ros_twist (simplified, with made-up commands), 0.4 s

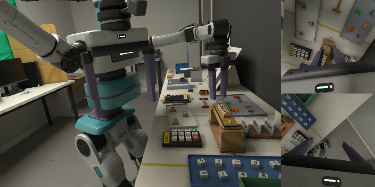R 385 -331 240, 0 -1 -100, -48 -88 0, 128. L 511 99 130, 0 0 -100, 63 77 0, 40. Base. Camera 639 -630 378, -55 78 -29, 83 54 -12

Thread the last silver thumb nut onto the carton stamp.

right_twist: {linear: {x: 0.000, y: 0.000, z: 0.000}, angular: {x: 0.00, y: 0.00, z: 0.00}}
right_gripper: {position: 0.128}
left_twist: {linear: {x: -0.074, y: 0.193, z: 0.021}, angular: {x: 0.00, y: 0.00, z: 1.31}}
left_gripper: {position: 0.040}
cmd_vel: {linear: {x: 0.000, y: 0.000}, angular: {z: 0.000}}
